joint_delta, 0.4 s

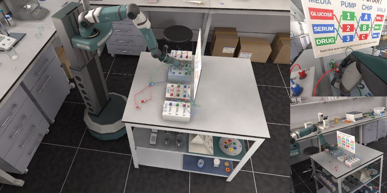R joints -15 71 90 -41 54, 710 211 84, 37 61 -70, 90 -43 10, 2, tips 20 34 107, 19 56 108, 6 45 62. Torso joints 822. Base. Camera 1007 -1030 1173, -30 58 -76, 91 41 -5

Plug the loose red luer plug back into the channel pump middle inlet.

R500520487496500499t500518489i504483489m500500500 B500500500
